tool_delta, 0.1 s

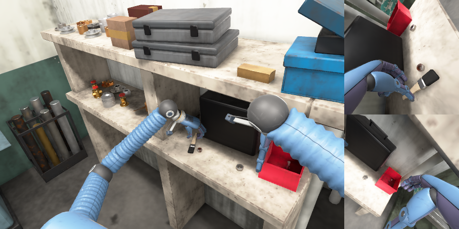R 242 520 514, 0 100 0, 71 0 70, 116, tips 15 -27 139, 23 111 142, 6 111 142, -11 111 137. L 29 766 936, 4 95 31, -100 1 10, 35, tips 15 -17 144, 24 -67 142, 7 -67 142, -9 -32 71. Camera 816, -6 55 83, 99 10 0

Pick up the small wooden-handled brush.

R500500500500500500500 L500500505t500501500i500500500m500500500r500499500
